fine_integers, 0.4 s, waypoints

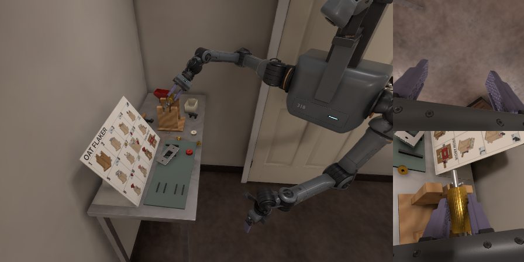R 353 -657 1041, 79 -7 -60, 46 -59 67, 31. L 460 -8 655, 2 -4 -100, -95 30 -3, 94. Base. Camera 1025 130 1623, -58 -52 -63, -67 74 0
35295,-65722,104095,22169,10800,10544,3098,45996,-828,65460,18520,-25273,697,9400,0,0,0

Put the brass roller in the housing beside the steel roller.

35228,-65740,102380,22137,10779,10539,1800,46053,-949,65543,18517,-25275,718,9400,-5,-2,-3
